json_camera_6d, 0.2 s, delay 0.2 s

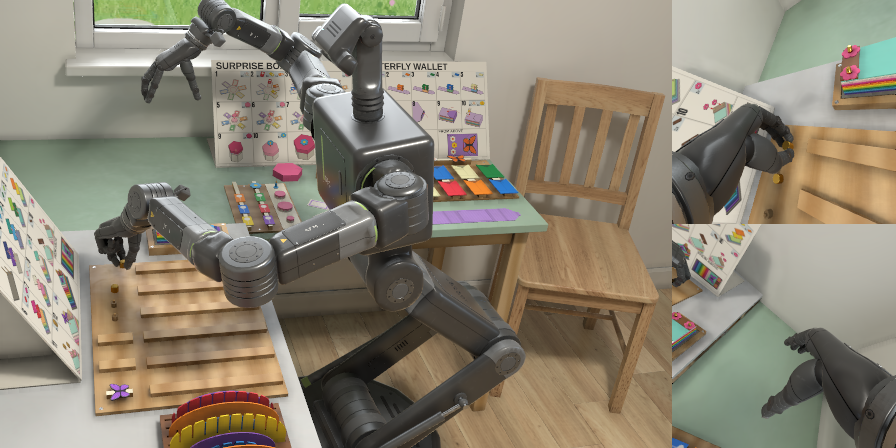R -389 -304 2054, -10 86 50, -94 8 -33, 96, tips 15 -12 123, 21 106 124, 4 106 125, -13 107 122, -28 104 102. L -449 79 1820, -10 86 50, 79 37 -49, 8, tips 15 -35 124, 24 -58 125, 6 -58 125, -10 -41 58, -21 -41 52. Base. Camera 1060, 10 -86 -50
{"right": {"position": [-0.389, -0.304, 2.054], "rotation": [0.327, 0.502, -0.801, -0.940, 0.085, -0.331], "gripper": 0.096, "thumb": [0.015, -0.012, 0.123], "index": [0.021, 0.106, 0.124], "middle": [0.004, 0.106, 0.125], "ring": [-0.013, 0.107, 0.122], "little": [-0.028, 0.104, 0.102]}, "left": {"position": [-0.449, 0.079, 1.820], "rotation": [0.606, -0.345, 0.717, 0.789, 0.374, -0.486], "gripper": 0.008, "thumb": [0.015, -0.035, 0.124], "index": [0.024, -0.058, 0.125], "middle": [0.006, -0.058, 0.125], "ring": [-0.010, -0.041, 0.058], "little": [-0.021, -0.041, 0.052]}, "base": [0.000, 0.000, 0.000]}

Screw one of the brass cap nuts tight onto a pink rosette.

{"right": {"position": [-0.389, -0.304, 2.054], "rotation": [0.327, 0.503, -0.800, -0.940, 0.083, -0.331], "gripper": 0.096, "thumb": [0.015, -0.012, 0.123], "index": [0.021, 0.106, 0.124], "middle": [0.004, 0.106, 0.125], "ring": [-0.013, 0.107, 0.122], "little": [-0.028, 0.104, 0.102]}, "left": {"position": [-0.440, 0.054, 1.826], "rotation": [0.358, -0.437, 0.825, 0.928, 0.261, -0.265], "gripper": 0.000, "thumb": [0.016, -0.045, 0.121], "index": [0.023, -0.052, 0.123], "middle": [0.006, -0.054, 0.123], "ring": [-0.010, -0.042, 0.057], "little": [-0.021, -0.041, 0.052]}, "base": [0.000, 0.000, 0.000]}
